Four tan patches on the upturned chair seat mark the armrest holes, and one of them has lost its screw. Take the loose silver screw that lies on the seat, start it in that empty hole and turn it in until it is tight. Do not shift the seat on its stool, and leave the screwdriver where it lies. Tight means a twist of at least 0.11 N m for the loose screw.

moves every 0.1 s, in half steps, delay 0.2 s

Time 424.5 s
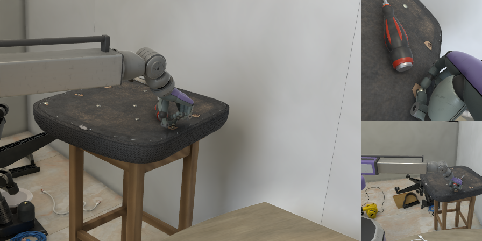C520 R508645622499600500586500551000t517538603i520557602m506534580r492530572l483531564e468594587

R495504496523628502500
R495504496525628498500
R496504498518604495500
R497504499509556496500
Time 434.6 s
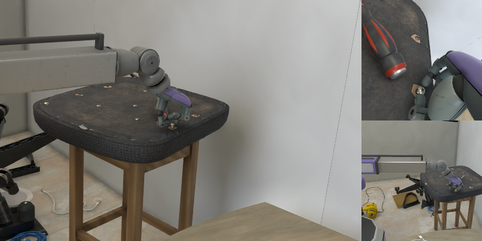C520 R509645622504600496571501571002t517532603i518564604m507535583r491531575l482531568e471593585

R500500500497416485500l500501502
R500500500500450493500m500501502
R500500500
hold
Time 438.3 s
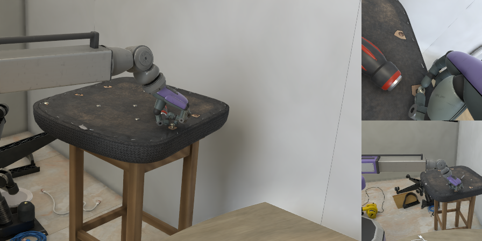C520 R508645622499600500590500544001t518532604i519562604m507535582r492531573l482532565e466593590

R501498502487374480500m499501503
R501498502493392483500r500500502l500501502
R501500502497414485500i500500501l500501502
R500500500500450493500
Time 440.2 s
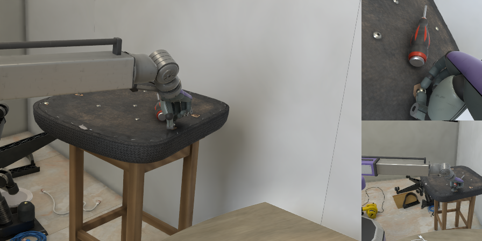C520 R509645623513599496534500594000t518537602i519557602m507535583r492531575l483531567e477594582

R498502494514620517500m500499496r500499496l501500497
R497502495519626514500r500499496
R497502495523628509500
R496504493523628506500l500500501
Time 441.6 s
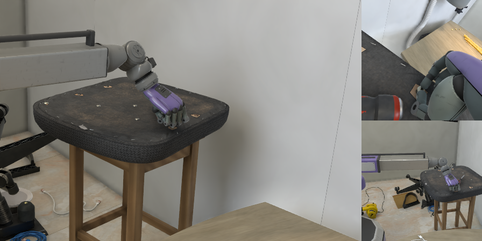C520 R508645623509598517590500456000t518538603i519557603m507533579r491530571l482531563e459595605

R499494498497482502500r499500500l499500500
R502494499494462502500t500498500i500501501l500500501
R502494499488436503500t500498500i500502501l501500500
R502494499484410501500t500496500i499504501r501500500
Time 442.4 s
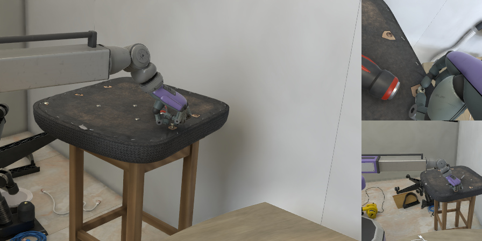C520 R508645622499600503594500535000t518533603i518563604m507534579r492530572l482530564e465594591

R501498502485372481500m500501505r500501503l500502504
R500498500491384482500i500500501r500501503
R500500500496402483500m499501503
R500500500498432489500m499501502r500500502l500500502
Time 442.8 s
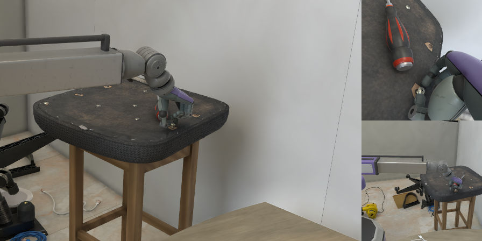C520 R509645623511599494545500589002t518532604i518564604m507535584r492531575l482532567e475593583

Rm500501502
R497500499500490500500m500501501l500500502
hold
hold
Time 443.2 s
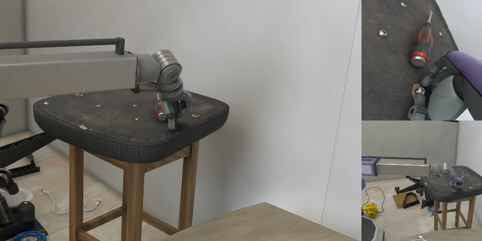C520 R509645623519598498508500600002t518532604i518564605m506536587r492531578l482532569e481594581

Rt500502500i500498499
R499498498500502500500t500505500i501495499
R499500498500504500500
R499500498500506500500i501495499
R499500498501508502500t500499500i500499500
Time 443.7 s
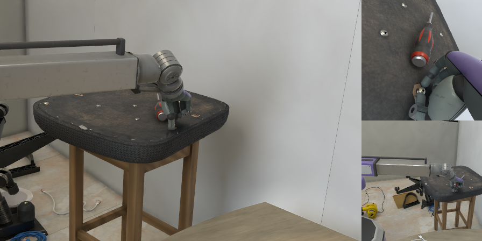C520 R509645623518598498509500600000t518536604i519560604m506536587r492531578l482532570e480594581

R499500498501514502500t500501499i500497498m500500499r500500499l501500499
R499500498502528506500t500501498i500497498m500499496r500499497l501500497
R499500498503546508500t500503499i500495498m500498496r500499496
R499500496506578513500m500498496r500499496l501499497
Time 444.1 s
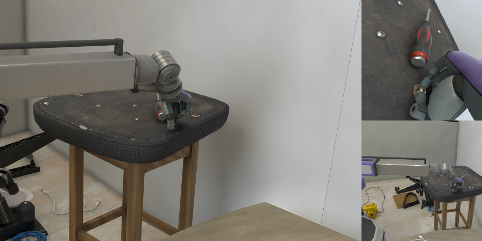C520 R509646623516599497519500598000t518536603i519559603m506536585r492531577l482532569e478594582

R498500494509604518500m500499496r500499496l501499498
R498502494515622519500t501503499
R498502494520626516500r500500497l501500499
R497504495521628510500i501496499
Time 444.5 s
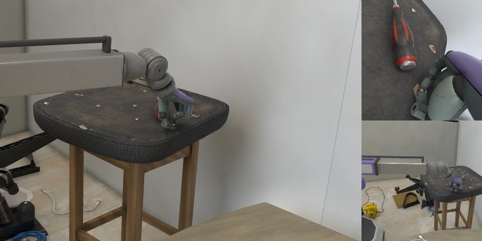C520 R508645623502600497573500568000t517537603i519557603m506534580r492530573l483531565e469594587

R496504493523628506500
R496504493523628499500t500502499
R495504496521618496500
R495504496514580496500
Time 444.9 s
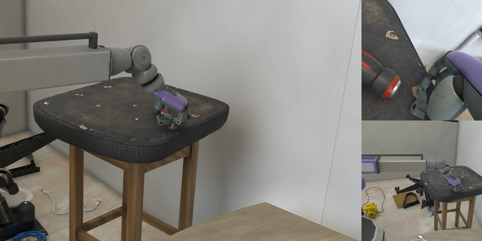C520 R508645623501599513599500490000t518538603i520557603m506534580r492530572l483531565e461595598

R498504497506536498500
hold
hold
R498500497498498501500i500497499
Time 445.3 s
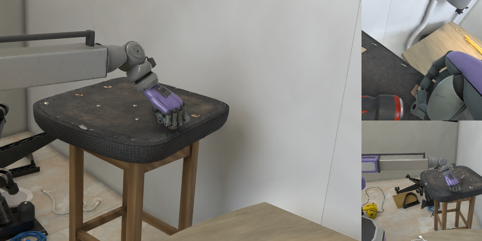C520 R508645623509598518590500456000t518538603i520557603m506534580r492530572l483531565e459596605

R498498497498494501500t500501500i500499500r500500499
R498496497497486502500t500499500i500501500r500500501
R499496496495474503500r499500500
R501494497489450502500t500498500i500501500r500500499
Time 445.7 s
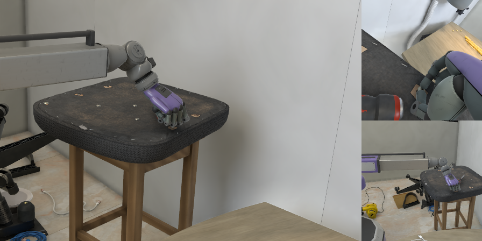C520 R508645623508598517591500459000t519538603i520557603m506534580r492530572l483531565e459595604

R502494499487424502500i500501500r500500499
R502496499481398501500t500497500i500503500
R502496499479384497500t500496500i500504500
R503496501478376493500t500497500i500504501l500500501
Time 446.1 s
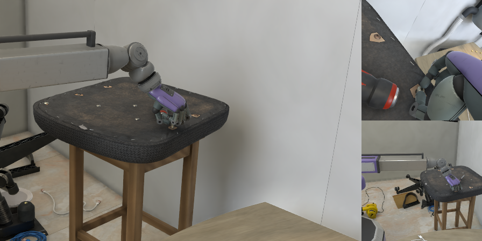C520 R508645622500600509600500505000t519535603i520559603m506534580r492530572l483531565e462594596

R503496501479372487500i499502501m500500502r500500501
R503496501483372482500t499499501i499501501m500501504r499501503l500501502
R501498502487376480500m500502505l500500504
R499500503493392483500m500501503r499501503l500500504
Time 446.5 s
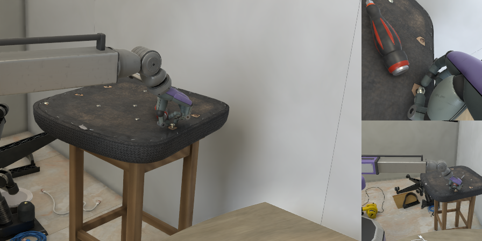C520 R509645622506600495563500578001t518532603i519563604m506534582r492530574l482531565e471593585

R498500501497414485500m500501503r500501503l500501503
R498500501500450493500l500501502
R499498498501480497500m500501502l500501502
hold
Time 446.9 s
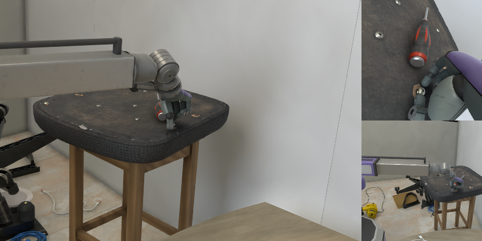C520 R509645623519598498508500600002t518532604i519563604m506536586r491532578l482532569e480594581

R499498498
hold
Rt500504500i500497500
Rt500505500i500496499
R497500499500502500500i500495499
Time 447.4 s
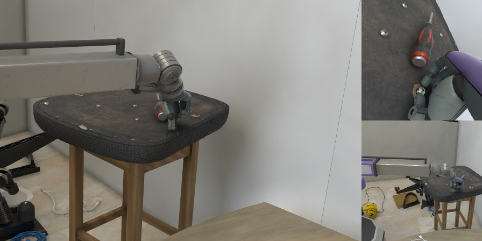C520 R509645623519598499508500600002t518532604i519563604m506536587r492532578l482532570e480594581

R499500498500504500500t500503500i501495499
R499500498501508502500t499500500i500500501
R499500498499512503500t500501498i500497498m500499499r500499498l501500499
R499502498501522504500i500497498m500499496r500499496l501500497
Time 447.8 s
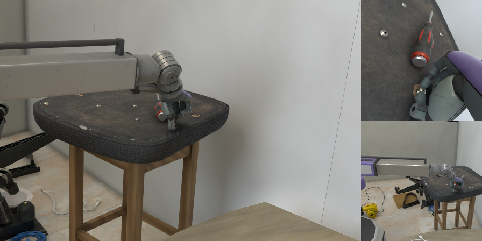C520 R509645623518598498511500599000t517536604i519559604m506536587r492532578l482532570e480594581

R501502497502536506500t501503498i501495498m500498496
R499502496505560511500m500498496r500499496l501499497
R499502496508592516500m500499496r500499496l501499498
R499502496512616518500i500497499r500499496l501500498
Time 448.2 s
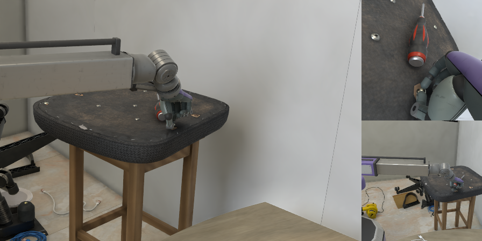C520 R509645623513599496534500594000t518537603i519557603m506535583r492531575l482532567e476594582

R499504496516626516500t500502500i500496499
R498504494521626513500
R498504494523628509500
R496504493524628503500
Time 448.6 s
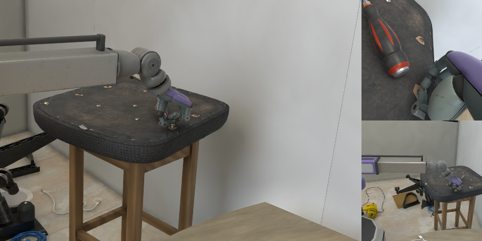C520 R508645623499600502591500542000t517538602i519557603m507534580r492530572l483531564e466594590

R496504493524628496500
R496504493518604495500
R497504495509558496500
hold
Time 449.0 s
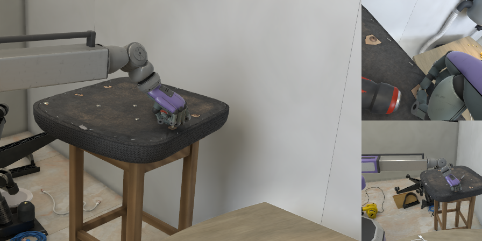C520 R508645623507598517593500463000t518538603i519557603m507534580r492530572l483531564e459595603

hold
hold
R497502495498496501500t500501499i501498499
R497500495498494501500t500500501i500499500r501500500
R499498496498486501500t500499500i500501500r500500501
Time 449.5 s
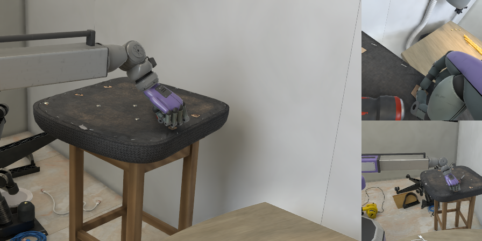C520 R508645623509598517590500456000t518538603i519557603m507534580r492530572l483531564e459595605

R499496496497476502500r499500500
R501494497492450503500t499498500i499502500r499500500
R501494497485424503500r500500499
R502494499481398501500t500495500i499505501
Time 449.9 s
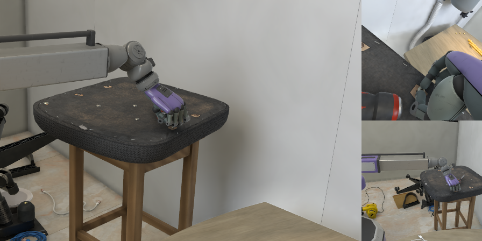C520 R508645623505599516594500467000t519537603i519558603m507534580r492530573l483531565e460595601

R502496499478382496500t500496500m500501503r500501502l500500502
R503496501477376491500i499504501m500501505r499501503
R503496501479372487500m500501505l500500502
R503496501484372484500m500501503r500501503l500501502
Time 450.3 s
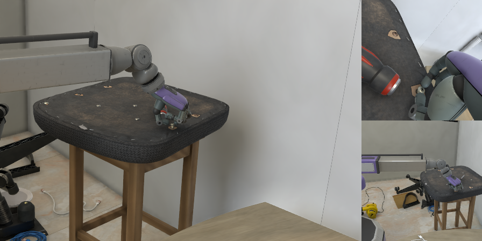C520 R508645622499600502594500535001t518532603i518562604m507535581r492530574l482531565e465593590

R501498502488376482500t499500501m500501502l500501502
R499500503492394481500m500501502r500500502l500501502
R500500500497416485500l500500503
R500500500500450493500l500500503
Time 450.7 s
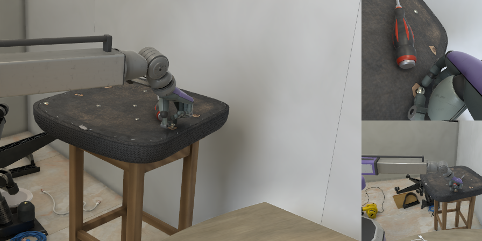C520 R509645623512599494537501593003t518532604i518564604m507536586r492531577l482532568e477593583

Rl500500502
hold
hold
Rt500502500i500499500
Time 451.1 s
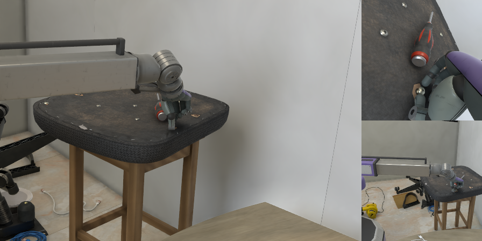C520 R509645623519598498508500600003t517532604i518564604m507536587r491531579l482532570e481594581

R497498499500502500500t500505500i500496500
R497500499500504500500
R499500498500506500500i500495499
R499500498501508502500t500499500i501495499
R499500498502514503500t501499499i501498499r500500499
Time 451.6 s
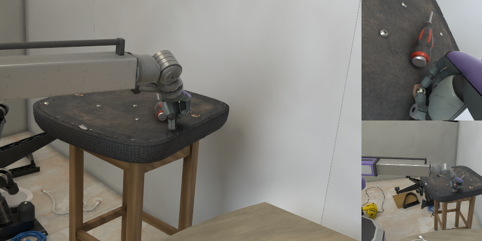C520 R509645623518598498511500599000t517536604i519560604m507536587r491531579l482532570e480594581

R499500498502528506500t501502498i501497498m500499497r500499497l501500498
R499500496503546508500m500498496r500499496l501500497
R499500496506578513500t500504498i500496498m500498496r500499496l501499497
R499500496509606518500t500503499m500498496r500499496l501499497
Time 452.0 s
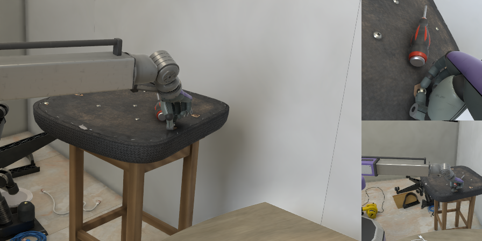C520 R509646623514599496528500596000t518536603i519559603m507536584r491531577l482532568e477594582

R497500495514622517500m500499496r500499496
R497500495519626514500
R497502495521626510500t500502499i500497499r500500497
R497504495523624506500
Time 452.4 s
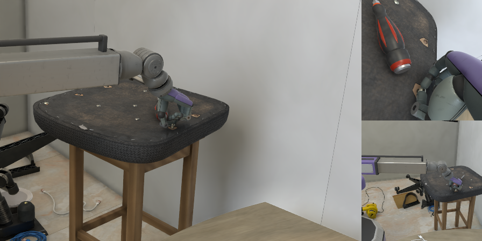C520 R508645623500600500587500550000t517538603i519557602m507534580r492530573l483531565e467594589

R495504496524626501500
R494504499521618496500
R496502498514580496500t501502500
R499502498505536497500
